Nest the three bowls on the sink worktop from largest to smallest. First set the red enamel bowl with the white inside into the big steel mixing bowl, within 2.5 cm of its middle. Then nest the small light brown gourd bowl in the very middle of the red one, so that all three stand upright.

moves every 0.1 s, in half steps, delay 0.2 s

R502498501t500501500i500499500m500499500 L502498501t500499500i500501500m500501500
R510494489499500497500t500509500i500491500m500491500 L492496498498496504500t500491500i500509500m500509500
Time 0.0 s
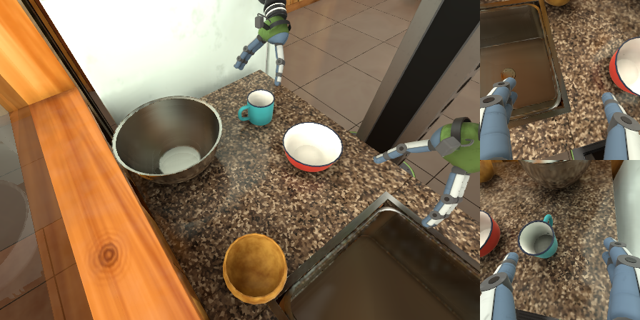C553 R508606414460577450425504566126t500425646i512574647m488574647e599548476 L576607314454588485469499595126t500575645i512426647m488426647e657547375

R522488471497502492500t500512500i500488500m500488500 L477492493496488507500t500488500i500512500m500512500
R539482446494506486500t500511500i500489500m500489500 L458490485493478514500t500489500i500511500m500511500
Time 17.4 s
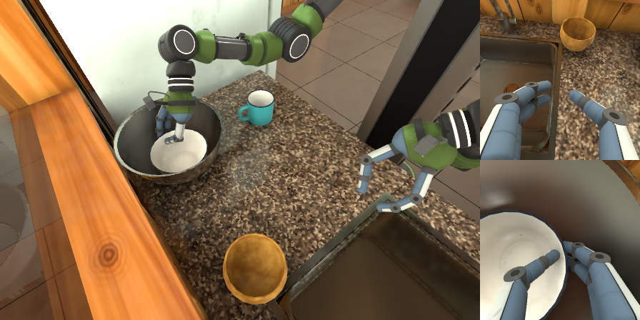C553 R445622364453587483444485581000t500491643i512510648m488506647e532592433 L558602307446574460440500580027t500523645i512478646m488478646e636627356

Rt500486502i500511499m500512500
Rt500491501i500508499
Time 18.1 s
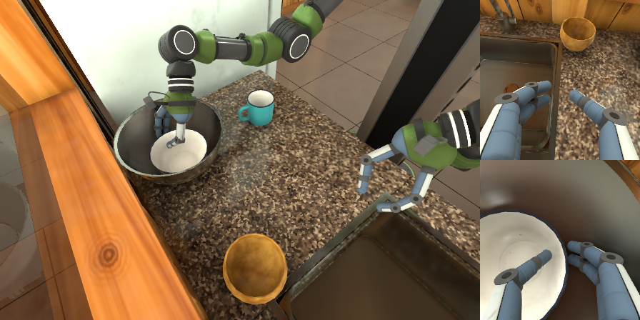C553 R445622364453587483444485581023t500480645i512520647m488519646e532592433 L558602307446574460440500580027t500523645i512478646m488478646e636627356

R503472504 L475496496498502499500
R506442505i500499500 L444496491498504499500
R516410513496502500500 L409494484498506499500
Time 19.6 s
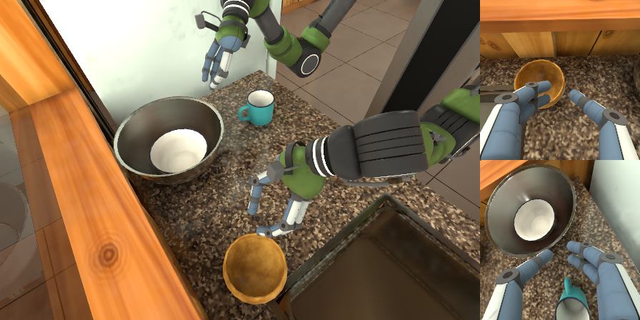C553 R480593387454583469471518594022t500480645i512519647m488519646e546615446 L504604297445575464450505587027t500523645i512478646m488478646e606603346

R549544532489512494500
R527534516t500499500
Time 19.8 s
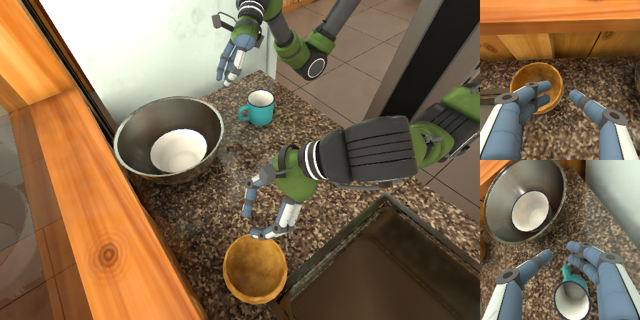C553 R487597392454582467476525594022t500480645i512519647m488519646e554622451 L502605297444575464451505587027t500523645i512478646m488478646e605602345

R514524507
hold
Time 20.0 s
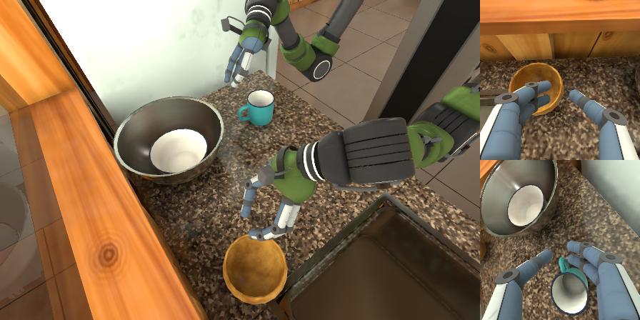C553 R491600395454582466480528594022t500480645i512519647m488519646e560626455 L502606297444575464451505587027t500523645i512478646m488478646e605602345

hold
hold
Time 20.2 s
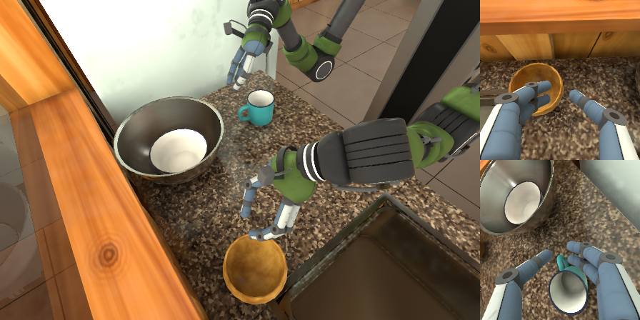C553 R492602395454582466481528594023t500479645i512519647m488519646e563628456 L501606297444575464451505587027t500523645i512478646m488478646e605602345

hold
R502500501 L495518497
L488538494
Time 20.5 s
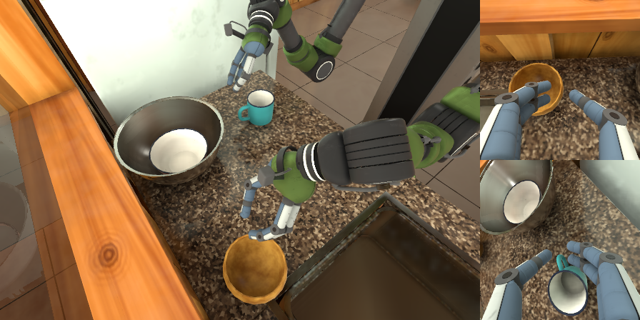C553 R492603395454582466481528594023t500479645i512519647m488519646e563628457 L501606297444575464451505587027t500523645i512478646m488478646e605602345

L482556491
L480560490
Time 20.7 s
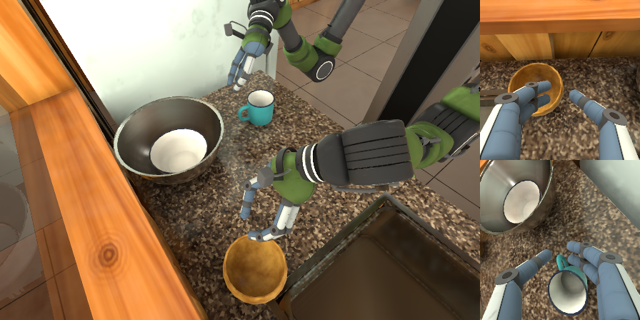C553 R492603395454582466481528594023t500479645i512519647m488519646e563628457 L501607296444575464451505587027t500523645i512478646m488478646e605602345

L482554491
L488544494
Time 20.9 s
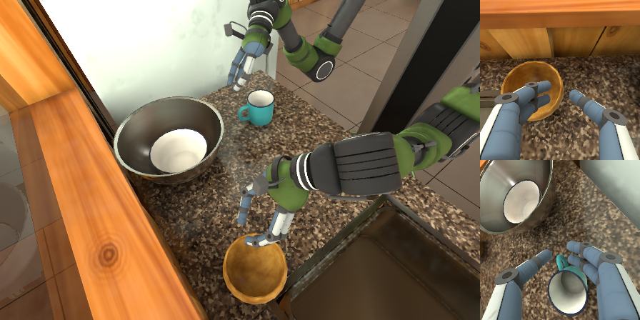C553 R492603395454582466481528594023t500479645i512519647m488519646e563628457 L499612295444575464451505587027t500523645i512478646m488478646e605602346

L491530495
L495518497
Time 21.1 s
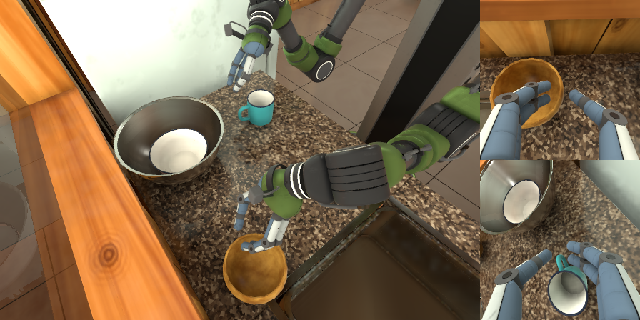C553 R492603395454582466481528594023t500479645i512519647m488519646e563628457 L498617294444575464451505587027t500523645i512478646m488478646e605602346

L498508499
hold
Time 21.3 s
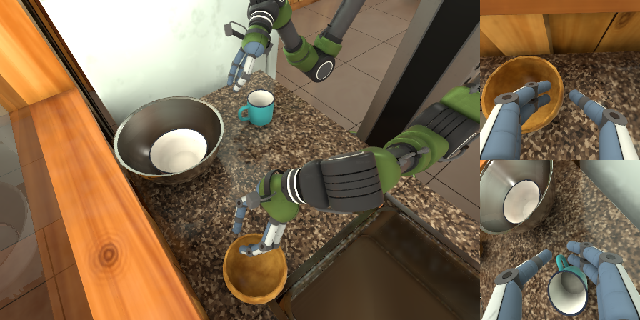C553 R492603395454582466481528594023t500479645i512519647m488519646e563628457 L497619294444575464450505587027t500523645i512478646m488478646e605602346

hold
hold
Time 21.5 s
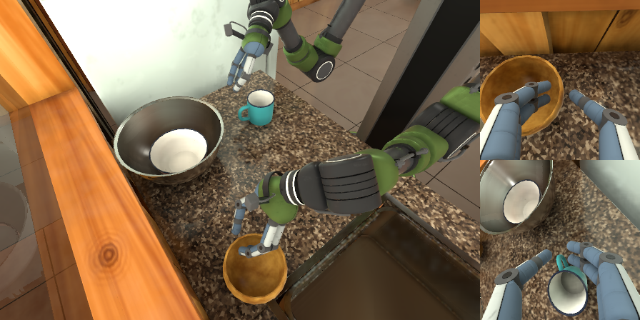C553 R492603395454582466481528594023t500479645i512519647m488519646e563628457 L496620294444575464451505587027t500523645i512478646m488478646e605602346

Lt500497500i500504500m500504500
Lt500496500i500505500m500505500
hold
Lt500496500i500505500m500505500
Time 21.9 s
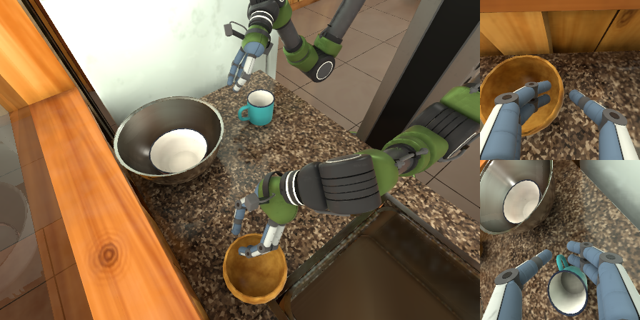C553 R492603395454582466481528594023t500479645i512519647m488519646e563628457 L496620294444575464451505587027t500523645i512479646m488479646e605602346

Lt500496500i500505500m500505500
Li500505500m500505500
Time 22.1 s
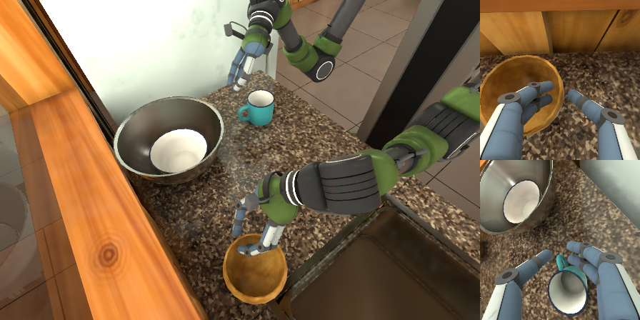C553 R492603395454582466481528594023t500479645i512519647m488519646e563628457 L496620294444575464451505587020t500520645i512482646m488482646e605602346

Lt500496500i500505500m500505500
Lt500496500i500505500m500505500
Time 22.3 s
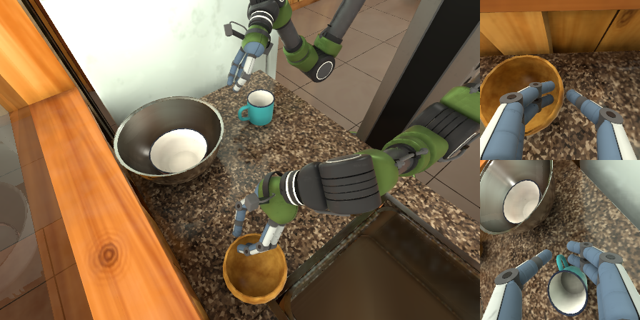C553 R492603395454582466481528594023t500479645i512519647m488519646e563628457 L496620294444575464451505587016t500518645i512484647m488484647e605602346

Li500505500m500505500
Lt500496500i500505500m500505500
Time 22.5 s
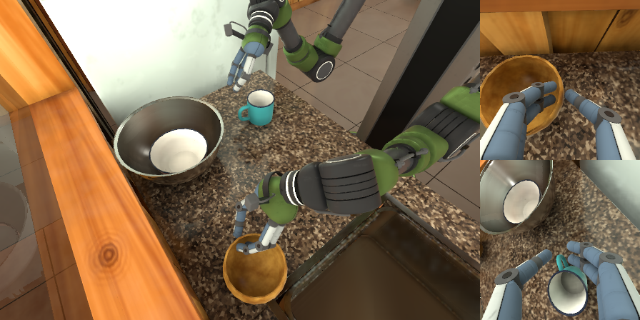C553 R492603395454582466481528594023t500479645i512519647m488519646e563628457 L496620294444575464451505587011t500516645i512487647m488487647e605602346

Lt500496500i500505500m500505500
Lt500501500i500501500m500501500
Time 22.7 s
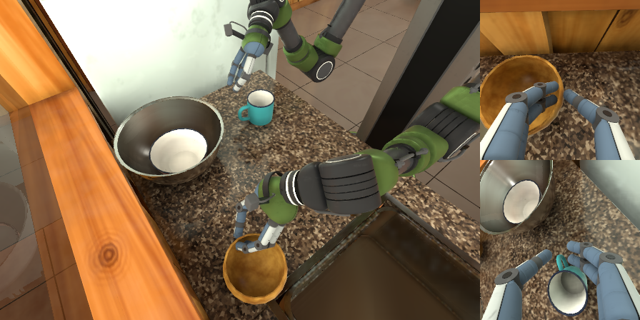C553 R492603395454582466481528594023t500479645i512519647m488519646e563628457 L496620294444575464451505587006t500513645i512490647m488490647e605602346

Lt500493497i500507497m500505498
Lt500486492i500512493m500511494
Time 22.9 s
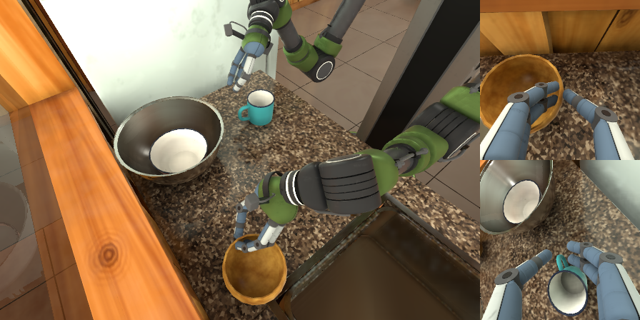C553 R492603395454582466481528594023t500479645i512519647m488519646e563628457 L496620294444575464451505587004t500513645i512491647m488492647e605602346

Lt500480489i500516491m500515492
Lt500482491
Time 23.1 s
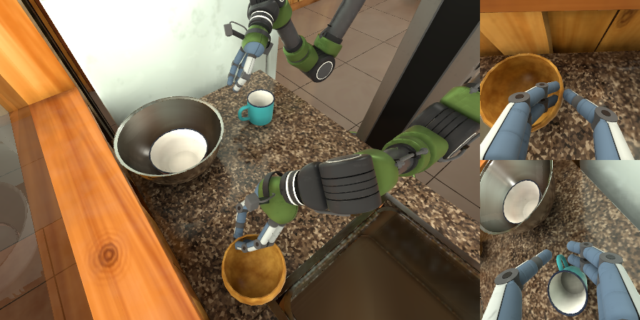C553 R492603395454582466481528594023t500479645i512519647m488519646e563628457 L496620294444575464450505587003t500513645i512492647m488493647e605602346

Li500515493
hold
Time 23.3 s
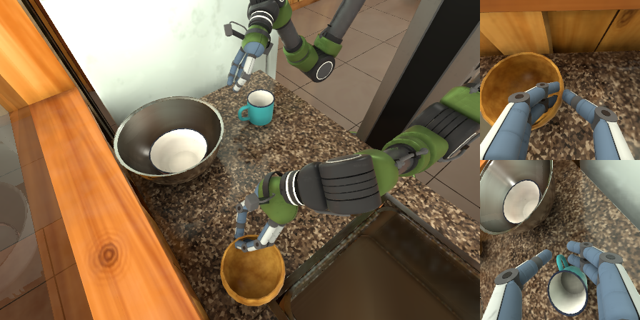C553 R492603395454582466481528594023t500479645i512519647m488519646e563628457 L496620294444575464450505587000t500510644i512493646m488494646e605602346

hold
L502478501
L500456504
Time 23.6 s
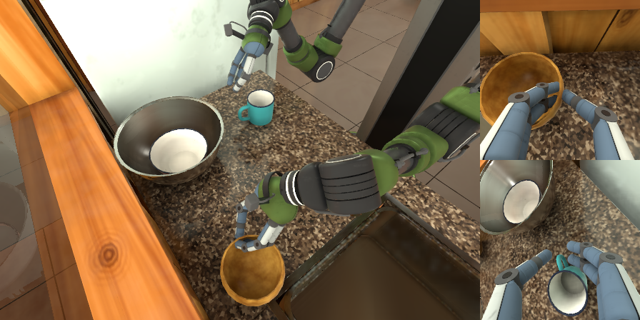C553 R492603395454582466481528594023t500479645i512519647m488519646e563628457 L496620294444575464451505587000t500510644i512493646m488494646e605602346

L496424512500502500500
L490402524500504500500
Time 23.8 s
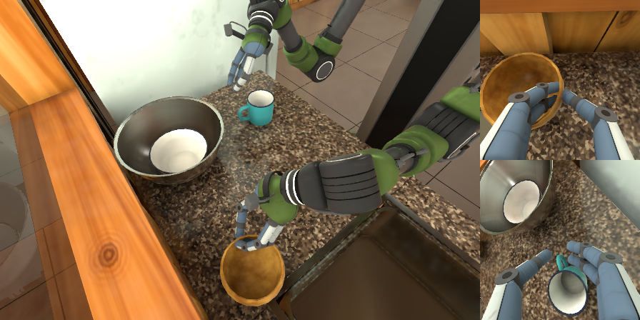C553 R492603395454582466481528594023t500479645i512519647m488519646e563628457 L496619294444575464450505587000t500510644i512493646m488494646e605602346

L479388541500506500500
L467384559498508499500
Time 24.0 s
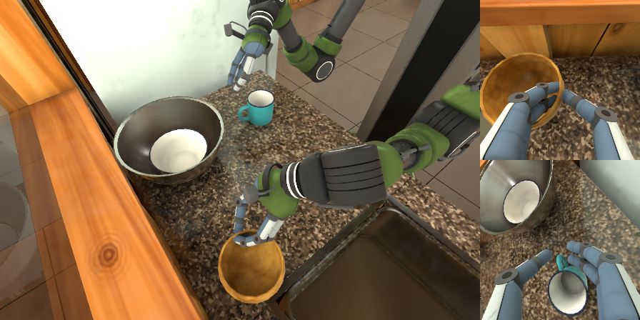C553 R492603395454582466481528594023t500479645i512519647m488519646e563628457 L496613295444575464451505587000t500510644i512493646m488494646e604600345

L455394578498510499500
L446408591500510500500
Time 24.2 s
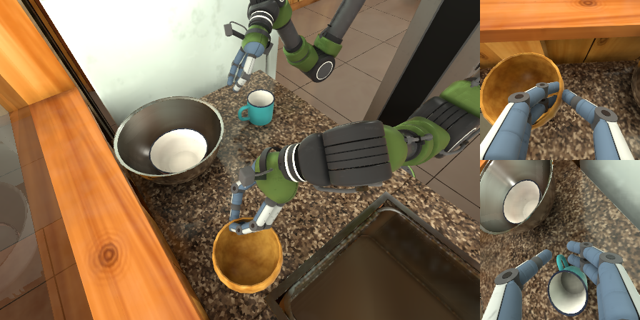C553 R492603395454582466481528594023t500479645i512519647m488519646e563628457 L494604298443575465453505588000t500510644i512493646m488494646e601597345

L439426606500510500500
L435440613500512500500
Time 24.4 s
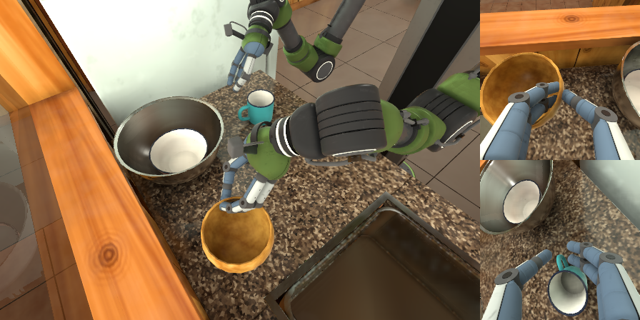C553 R492603395454582466481528594023t500479645i512519647m488519646e563628457 L490595305443575466455506589000t500510644i512493646m488494646e597593346

L430454617500512500500
L429464621500512500500
